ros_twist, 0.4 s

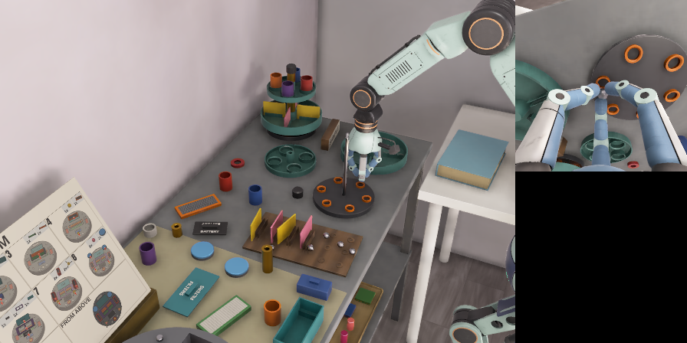R 454 -94 57, -1 0 -100, 77 64 -1, 11, tips 0 -11 146, 13 7 146, -13 7 146. Base. Camera 232 1248 1025, 30 -76 -58, -94 -35 -3

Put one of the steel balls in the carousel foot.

twist: {linear: {x: 0.000, y: -0.001, z: -0.013}, angular: {x: 0.00, y: 0.00, z: 0.00}}
gripper: {position: 0.000}
thumb: {thumb_x: 0.000, thumb_y: 0.000, thumb_z: 0.000}
index: {index_x: -0.001, index_y: 0.003, index_z: 0.001}
middle: {middle_x: 0.000, middle_y: 0.000, middle_z: 0.000}
cmd_vel: {linear: {x: 0.000, y: 0.000}, angular: {z: 0.000}}
